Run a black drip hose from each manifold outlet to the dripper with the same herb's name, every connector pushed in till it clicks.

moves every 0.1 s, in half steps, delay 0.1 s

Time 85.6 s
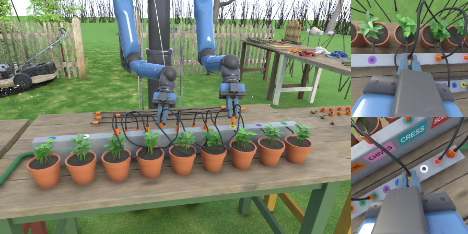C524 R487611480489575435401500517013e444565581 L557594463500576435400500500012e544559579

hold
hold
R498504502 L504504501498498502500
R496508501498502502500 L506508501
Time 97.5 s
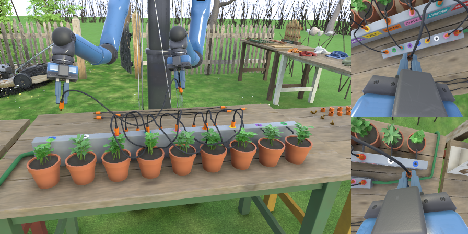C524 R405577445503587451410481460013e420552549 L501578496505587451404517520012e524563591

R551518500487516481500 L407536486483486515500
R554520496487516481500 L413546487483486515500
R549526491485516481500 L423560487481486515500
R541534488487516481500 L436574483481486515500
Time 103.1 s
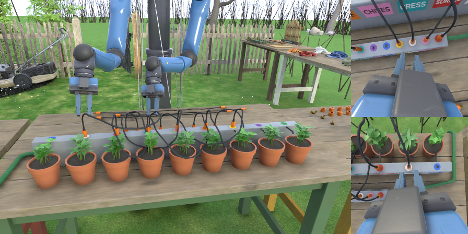C524 R421585447506584446407485466025e426556555 L479604495503585447402513516024e520563593

R499476547518478524500 L537454538524520480500
R499488559517478526500 L543466539522518482500
R497498567518480524500 L551482543522518482500
R498504571518480524500 L558498546522518480500
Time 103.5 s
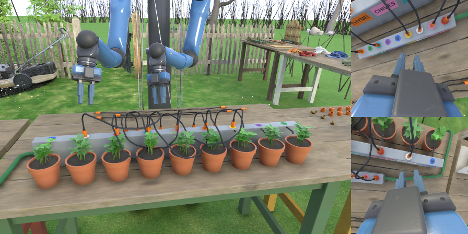C524 R420580458497591458419474448025e428558557 L488595504509592461408523533024e522563594

R499508569518478524500 L560508548522518480500
R499516567518478524500 L562514549520520481500
R497524567517480526500 L562516547520520481500
R497530567517480526500 L564516547518520481500
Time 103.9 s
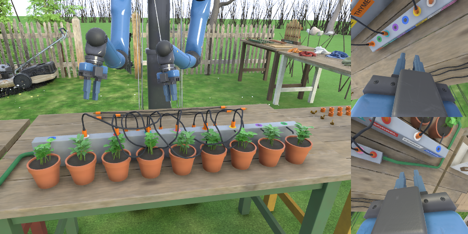C524 R420582471488594468432468434025e429561563 L499597513516595472417528548024e525565597

R497532565518478524500 L564514547516520481500
R497532565516478523500 L564514547516520481500
R497532565516480523500 L562514547516520481500
R497532565518480524500 L562514547516520481500
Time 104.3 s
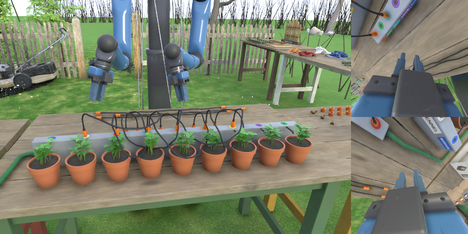C524 R420590488473593477453466419025e432565577 L516601525528594483433532566024e531567607

R498532563517480526500 L564514547518518479500
R496532562517480526500 L564514549521518478500
R496530562518480524500 L564514547521518478500
R496530562516480523500 L564514547521518478500
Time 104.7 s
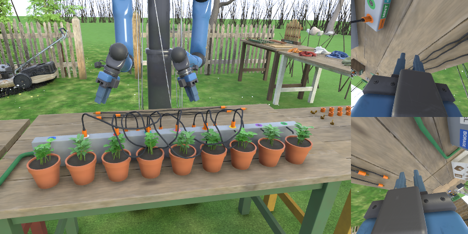C524 R419597502458589484472471408025e432567588 L530604536541591491449531580024e535568615

R498530563516478523500 L564512547521520478500
R498530563518478524500 L564512547523520478500
R498530561518480524500 L562512547523518478500
R497532558516480523500 L563514545523516478500
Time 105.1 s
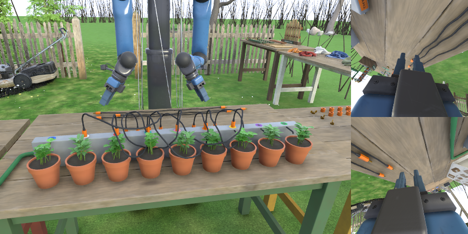C524 R418603516444582487493480402025e430568601 L544607546555584498466524591024e538568623

R497532556516480523500 L561518543522516480500
R498536553516480523500 L553524541526514481500
R497538544516482522500 L548530538527512479500
R497540534513484517500 L541534530522510482500
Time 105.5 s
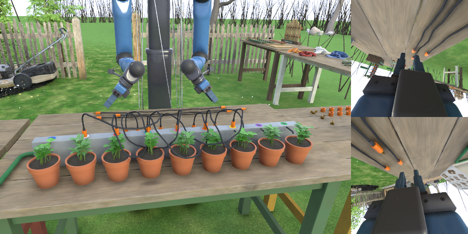C524 R418610527433573487509491401025e427567608 L556611555566575505479512597024e539568628

R499540528509488514500 L534536525517506487500
R500534518 L521532516511502494500
R500524510 L511524508
R499514504 L506514503
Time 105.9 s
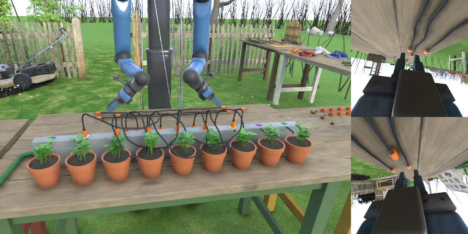C524 R418619533427567486518499402025e424567612 L564619560573567512484500599024e539567630

R500506502 L502506502
hold
R500500500 L500500500
hold
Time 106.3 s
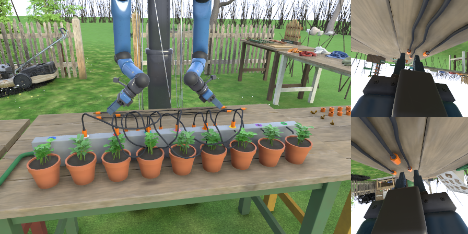C524 R418621534427567486518499402025e424567612 L564620561573567512484500599024e539567631

hold
R474506495502498500500 L533504500500498498500
R453512491 L563510502
R466508495 L566518505
R490502498 L553522508498500500500
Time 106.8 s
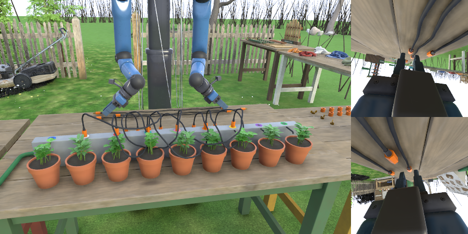C524 R411622533427567486519500402025e425567613 L575623561573567513483500599024e537567632

L529518506
R498500500 L510510502
R484510497 L503502494
R473520495 L502500490
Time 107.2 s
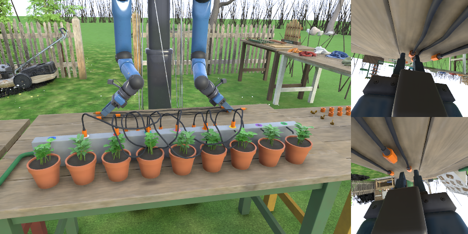C524 R410623532427567486519500402025e425567614 L579626561573567512483501599024e536567632

R474522495500500502500 L493506493
R484518497 L486510497
R492512498 L488510500
R498506500 L494508501
